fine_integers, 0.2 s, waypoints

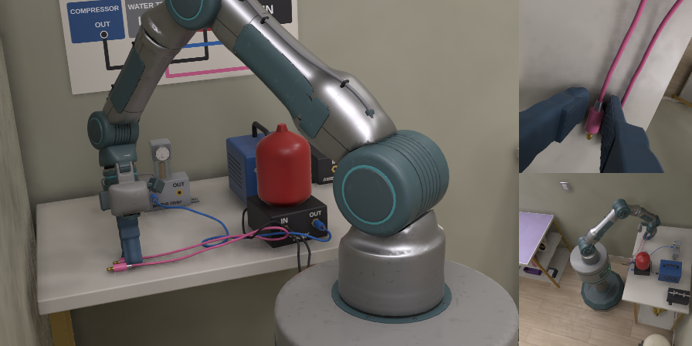R 307 458 14, -30 -12 -95, -88 -36 32, 19. Base. Camera -913 107 606, 94 8 -33, 6 -100 -5
30692,45820,1400,23753,-15996,-2648,1938,0,0,0

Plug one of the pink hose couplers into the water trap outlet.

30638,45735,960,23648,-16026,-2655,1710,-7,20,-2
